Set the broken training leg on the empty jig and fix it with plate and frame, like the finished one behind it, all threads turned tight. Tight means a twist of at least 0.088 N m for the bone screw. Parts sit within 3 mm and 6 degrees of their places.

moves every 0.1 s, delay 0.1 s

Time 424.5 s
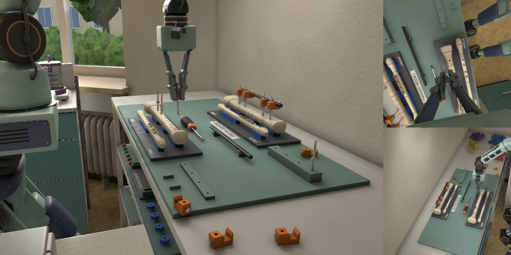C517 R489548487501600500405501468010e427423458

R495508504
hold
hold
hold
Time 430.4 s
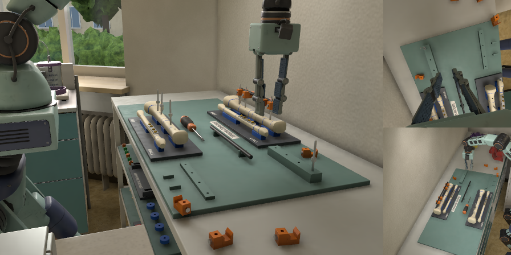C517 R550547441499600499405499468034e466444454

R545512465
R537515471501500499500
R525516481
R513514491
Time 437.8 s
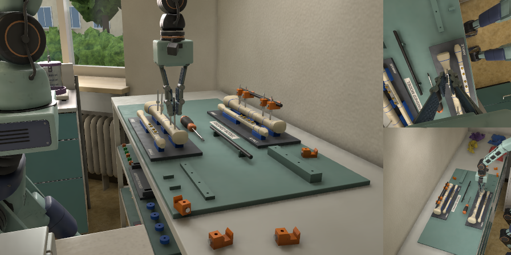C517 R490557479501600501405501468010e430424458

R500505500
R500504500
R500504499
R500503499501500502500
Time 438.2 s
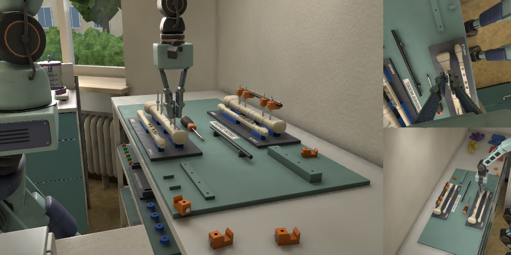C517 R490559479501600501405501468010e432425459

R501502500
R502502500501500502500
R501502500501500503500
R501502499502500503500
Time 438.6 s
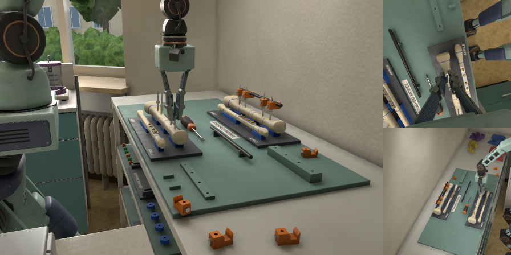C517 R490560479498600502405499468010e434426460

hold
R500501499
hold
R499501500
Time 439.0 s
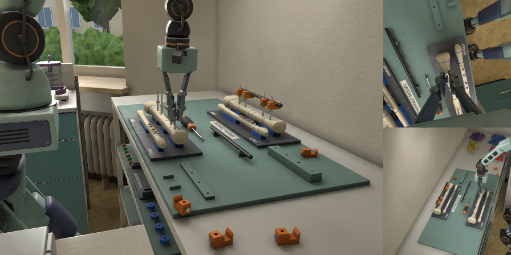C517 R490561479496600504405497468010e436427460

hold
hold
R500501500500500501513
hold
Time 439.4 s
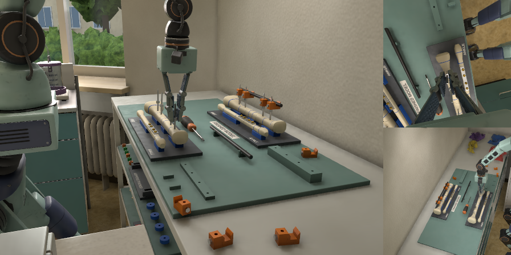C517 R490561479496600504405497468010e435427460

hold
hold
hold
hold
R500492500
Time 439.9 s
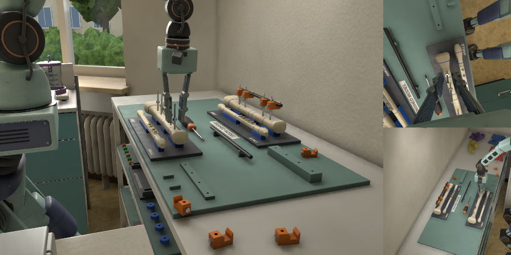C517 R490561479495600504405496468024e436427460

R500485500
R500480499
R500477500
R500475500
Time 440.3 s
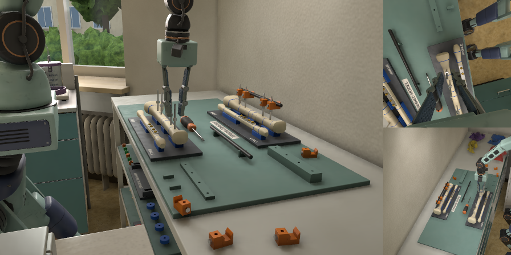C517 R490556479495600504405497468024e433425457

R501475496500500500516
R502478482500499500500
R503484466499498500500
R504495450499497499500
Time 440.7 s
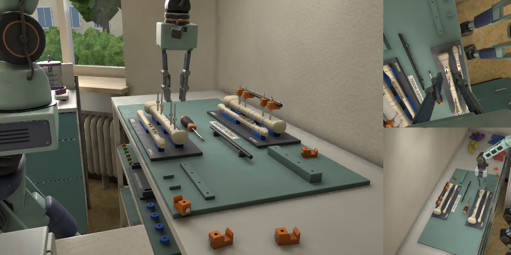C517 R490545475495600504405497468035e427422451

R505507441499496499500
R506514438499496499500
R506517437499495499500
R505517438499494499500
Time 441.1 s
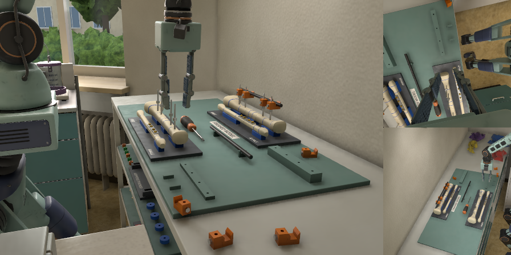C517 R493546451497600503407498463040e427421445

R505516439499494498500
R506517438498495498500
R506517439498495498500e528509494
R506518439498495499500e531511490
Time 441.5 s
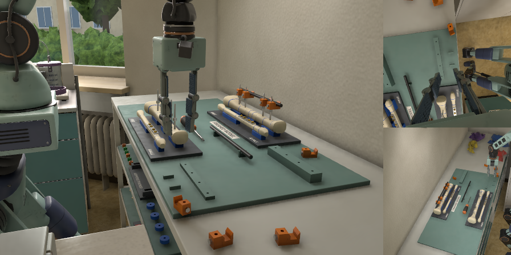C517 R496554424499600502411500455040e436423441

R505519440498495499500e532514483
R505522446499496499500
R504522455499497499500
R503520472
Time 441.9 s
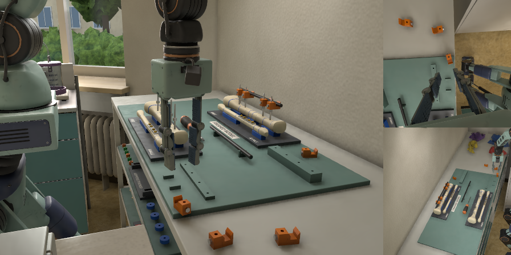C517 R498562398500600501414500449040e450429434

R501516485
R500508496
R500502499499500499500
hold
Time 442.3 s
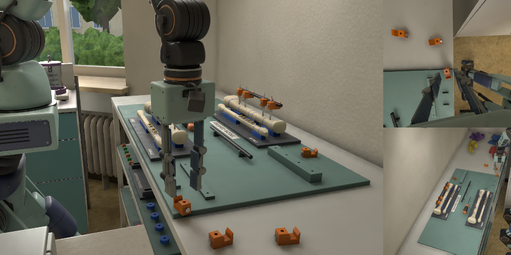C517 R499569389500600500415500448040e457433429

R500500501
hold
hold
hold
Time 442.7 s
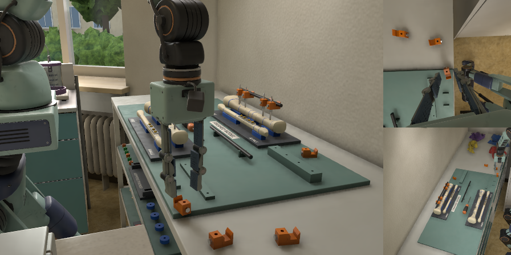C517 R499569390501600500415501448040e457433430

R500506501
R500513501500501500500
R500518500
R500519500
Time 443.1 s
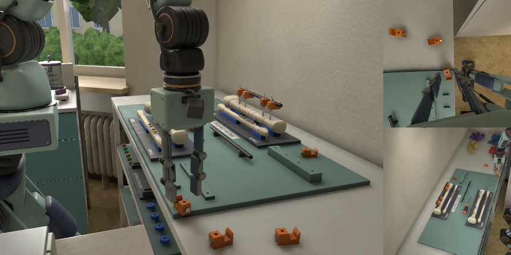C517 R499573390501600500414501449040e458434429

R500517500
R500511500
R500505500
hold
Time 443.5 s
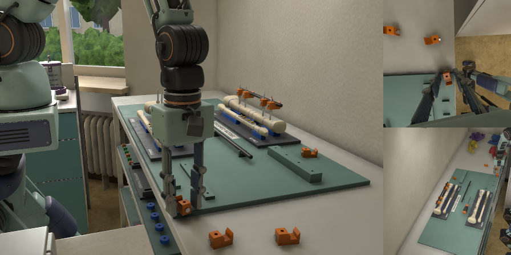C517 R499579390501600500414501449040e463438427

hold
R500499500500500500470
hold
hold
hold
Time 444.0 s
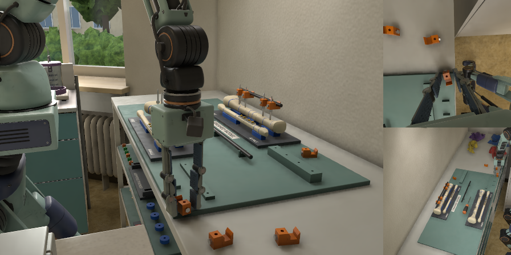C517 R499579390501600500414501449033e463438427

hold
hold
hold
hold
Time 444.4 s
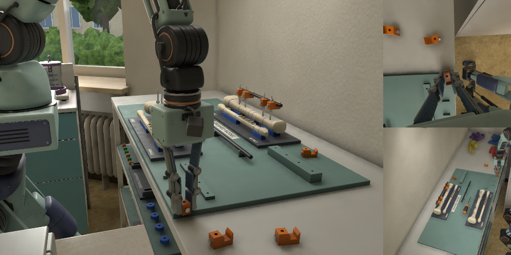C517 R499579390501600500414501449017e463438427

R500491501
R500480504500498500500
R497472518500490500500
R495469533500480500500
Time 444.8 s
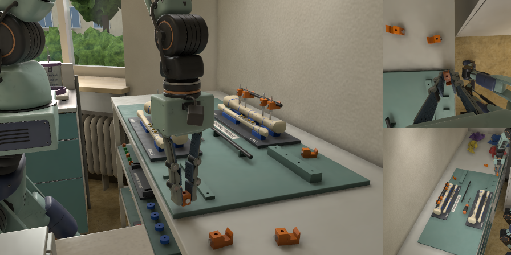C517 R499573391501600500416501446017e460435428

R493470546500468501500
R491476553500460501500
R492482553500455501500
R492485551501452501500
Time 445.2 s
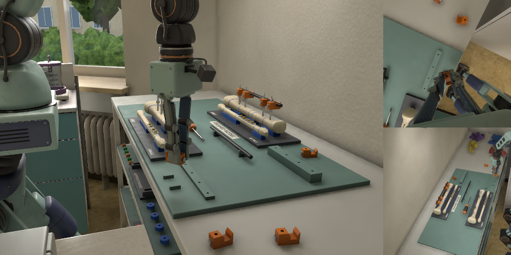C517 R495561412501600499453500412017e444426436

R492486549501450501500
R493487546501450500500
R493488546501449500500
R493489544500451501500
